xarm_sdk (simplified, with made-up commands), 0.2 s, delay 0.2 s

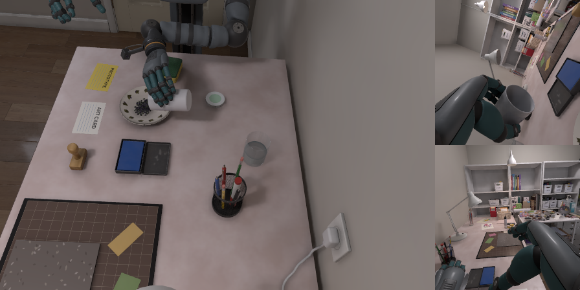R 444 -210 317, 54 55 -63, 84 -36 41, 96, tips 15 -12 123, 21 106 124, 4 106 125, -13 107 122, -28 104 102. L 554 -12 132, 59 48 -64, -79 21 -57, 52, tips 15 -13 124, 21 -80 125, 4 -80 125, -12 -80 121, -27 -77 109. Camera 1181 99 821, -57 4 -82, -2 100 6
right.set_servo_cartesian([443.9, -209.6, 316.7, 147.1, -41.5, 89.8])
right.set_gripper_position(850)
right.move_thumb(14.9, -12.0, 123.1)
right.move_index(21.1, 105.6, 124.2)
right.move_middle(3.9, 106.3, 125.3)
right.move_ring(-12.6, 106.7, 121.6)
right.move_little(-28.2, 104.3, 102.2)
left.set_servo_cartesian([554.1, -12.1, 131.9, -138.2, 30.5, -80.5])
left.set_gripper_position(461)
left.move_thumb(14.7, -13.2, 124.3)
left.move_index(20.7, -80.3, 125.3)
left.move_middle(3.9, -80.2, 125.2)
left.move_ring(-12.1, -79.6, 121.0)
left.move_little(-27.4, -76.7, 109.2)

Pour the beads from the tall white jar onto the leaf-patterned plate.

right.set_servo_cartesian([443.8, -209.8, 316.6, 147.0, -41.4, 89.8])
left.set_servo_cartesian([587.6, 17.4, 137.8, -136.2, 13.7, -73.9])
left.set_gripper_position(330)
left.move_thumb(14.4, -34.2, 121.2)
left.move_index(20.5, -69.2, 124.1)
left.move_middle(4.2, -73.9, 123.7)
left.move_ring(-12.5, -75.6, 120.9)
left.move_little(-27.4, -76.5, 109.2)
